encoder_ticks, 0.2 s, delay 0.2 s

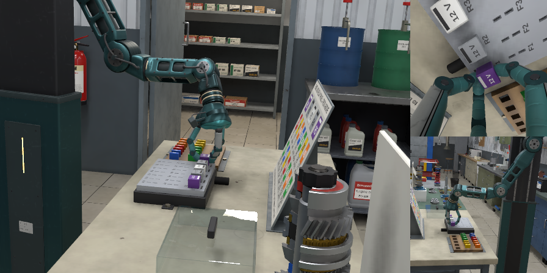R joints 90 23 69 -29 -68 -127, 34 -469 69, 3 2 -100, 74 67 4, 14, tips 0 -5 151, 30 18 151, -5 3 151. Torso joints 812. Base. Camera -1278 -896 480, 92 31 -25, 33 -94 5
3071,2310,2837,1713,1277,608,14,0,-5,151,30,18,151,-5,3,151,812,0,0,2048

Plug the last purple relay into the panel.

3071,2316,2787,1704,1313,632,36,0,26,124,-13,-7,123,32,-19,108,811,0,0,2048
